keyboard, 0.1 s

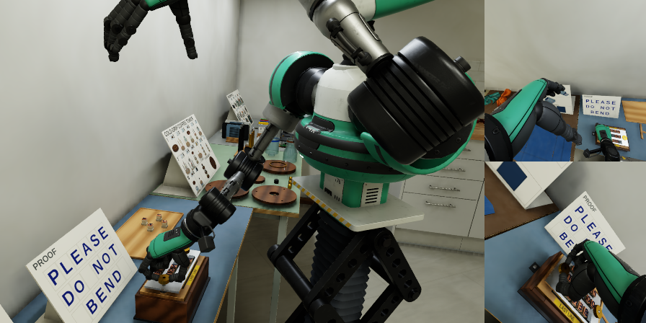R -146 516 691, -5 99 9, -100 -5 -8, 10, tips 18 29 107, 18 63 108, 6 45 63, -10 43 56, -22 42 51. L -134 16 582, -12 94 33, 94 0 34, 96, tips 15 12 123, 21 -106 124, 4 -106 125, -13 -107 122, -28 -104 102. Base. Camera 611, 2 31 95, 100 -6 0

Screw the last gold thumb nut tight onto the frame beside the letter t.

R> f2 x10
